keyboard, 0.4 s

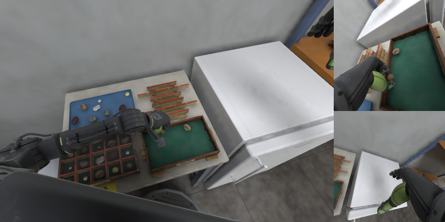R 344 216 316, 0 100 0, 20 0 98, 96, tips 15 -12 123, 21 106 124, 4 106 125, -13 107 122, -28 104 102. L -21 613 306, 0 100 0, -69 0 -72, 8, tips 15 -31 124, 15 -65 125, 6 -44 72, -10 -41 64, -22 -39 58. Base. Head 12 56. Camera 658, 0 83 56, 100 0 0

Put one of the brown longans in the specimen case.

L> f16 x3
